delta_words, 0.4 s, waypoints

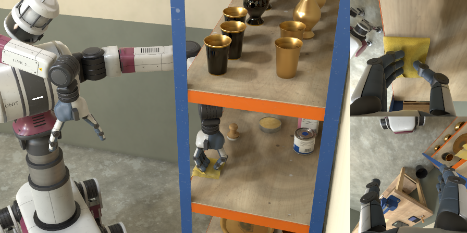R -335 936 1307, 0 100 0, 89 0 45, 126, tips 0 -75 145, 23 74 147, 0 74 147, -23 74 147. L 75 1175 1463, 1 100 -1, 93 -1 -36, 19, tips 0 19 145, 23 -18 146, 0 -18 146, -23 -18 146. Camera 1194, -2 55 83, 100 4 0

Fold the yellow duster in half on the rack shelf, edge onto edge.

R right 0 L left 12 down 3 away 4 tipleft 1 close 1t500500500i500500500m500500500r500500500
